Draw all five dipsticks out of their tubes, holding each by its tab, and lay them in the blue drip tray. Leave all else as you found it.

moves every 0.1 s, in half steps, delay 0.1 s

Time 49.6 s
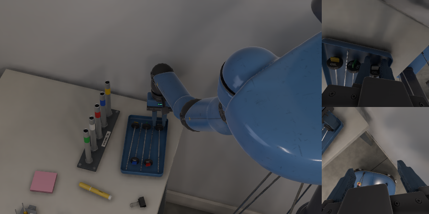C551 R573868547475594524570500572094e653824490 L517895553499599483600500497024e542808491

L505434493509500511540
L507426487512498518540
L506426482517498525540
L507428477520498528540
L510434474519498526540
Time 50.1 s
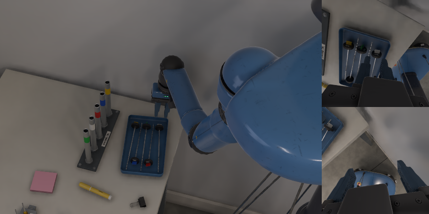C551 R573868547475594524570500572094e653824490 L518878551486599494599514499028e548817477

L509448477514498520528
L506464482509498514500
L502482490
L502494496501500502500
hold
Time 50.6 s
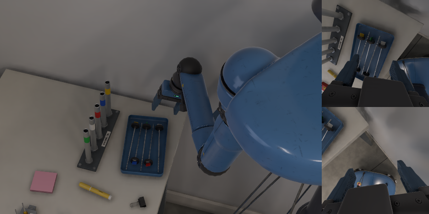C551 R573868547475594524570500572094e653824490 L520866545471595505596529503070e554821465

L500500500
hold
hold
hold
hold
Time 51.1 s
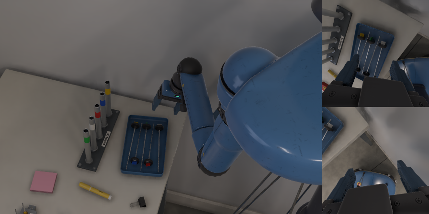C551 R573868547475594524570500572094e653824490 L520866545470595505596529503070e554821465

hold
hold
hold
hold
hold
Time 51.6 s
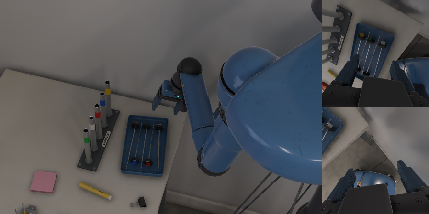C551 R573868547475594524570500572094e653824490 L520866545470595505596529503070e554821465

done
